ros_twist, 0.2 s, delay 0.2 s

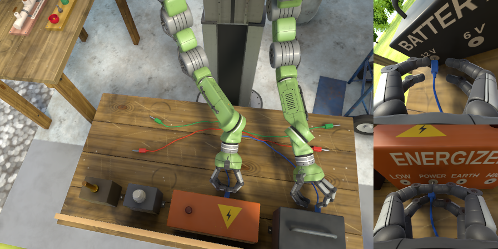R 647 50 57, 83 1 -55, 1 -100 0, 0, tips 18 -10 124, 18 3 122, -18 0 130, -18 -21 143. L 650 356 54, 83 33 -45, -1 -80 -60, 26, tips 18 25 131, 18 -18 131, -18 -29 131, -18 29 131. Base. Camera 844 60 1041, -40 -18 -90, -17 98 -12

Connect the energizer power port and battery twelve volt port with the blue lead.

right_twist: {linear: {x: 0.001, y: 0.006, z: -0.001}, angular: {x: 0.00, y: 0.00, z: 0.00}}
right_gripper: {position: 0.020}
right_thumb: {thumb_x: 0.000, thumb_y: 0.000, thumb_z: 0.000}
right_index: {index_x: 0.000, index_y: 0.000, index_z: 0.000}
right_middle: {middle_x: 0.000, middle_y: 0.038, middle_z: -0.010}
right_ring: {ring_x: 0.000, ring_y: 0.002, ring_z: -0.030}
left_twist: {linear: {x: 0.000, y: 0.006, z: -0.003}, angular: {x: 0.00, y: 0.00, z: 0.00}}
left_gripper: {position: 0.021}
left_thumb: {thumb_x: 0.000, thumb_y: -0.029, thumb_z: 0.000}
left_index: {index_x: 0.000, index_y: 0.000, index_z: 0.000}
left_middle: {middle_x: 0.000, middle_y: 0.001, middle_z: -0.002}
left_ring: {ring_x: 0.000, ring_y: 0.000, ring_z: -0.002}
cmd_vel: {linear: {x: -0.001, y: 0.001}, angular: {z: 0.01}}
